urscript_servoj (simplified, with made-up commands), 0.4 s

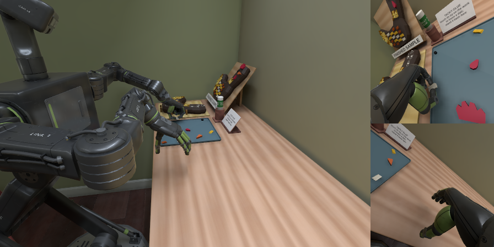R joints 88 10 -88 115 52 -94 91, 400 71 87, -1 0 -100, 98 20 -1, 88, tips 15 -5 124, 21 98 125, 4 98 126, -12 99 122, -28 99 105. L joints 79 104 -94 126 47 -62 73, 343 493 23, -2 1 -100, -80 -60 1, 3, tips 18 -34 106, 19 -59 108, 6 -44 70, -10 -40 62, -21 -40 56. Torso joints 344. Base. Camera 538 -524 461, -13 90 -41, 99 13 -4
right: servoj([1.5327, 0.1764, -1.5326, 2.0032, 0.9090, -1.6379, 1.5896])
right: rq_move(21)
right: set_thumb([0.015, -0.005, 0.124])
right: set_index([0.021, 0.098, 0.125])
right: set_middle([0.004, 0.098, 0.126])
right: set_ring([-0.012, 0.099, 0.122])
right: set_little([-0.028, 0.099, 0.105])
left: servoj([1.3796, 1.8151, -1.6425, 2.2051, 0.8226, -1.0882, 1.2748])
left: rq_move(247)
left: set_thumb([0.018, -0.034, 0.106])
left: set_index([0.019, -0.059, 0.108])
left: set_middle([0.006, -0.044, 0.070])
left: set_ring([-0.010, -0.040, 0.062])
left: set_little([-0.021, -0.040, 0.056])
set_torso([0.344])
set_base([0.000, 0.000, 0.0000])

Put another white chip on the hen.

right: servoj([1.5332, 0.1753, -1.5322, 2.0018, 0.9096, -1.6384, 1.5892])
right: set_middle([0.004, 0.099, 0.125])
right: set_little([-0.028, 0.100, 0.105])
left: servoj([1.4157, 1.9138, -1.4863, 1.9630, 1.2123, -1.0254, 0.7054])
left: rq_move(254)
left: set_thumb([0.018, -0.036, 0.104])
left: set_index([0.019, -0.055, 0.106])
left: set_middle([0.006, -0.044, 0.065])
left: set_ring([-0.010, -0.040, 0.059])
left: set_little([-0.021, -0.040, 0.054])
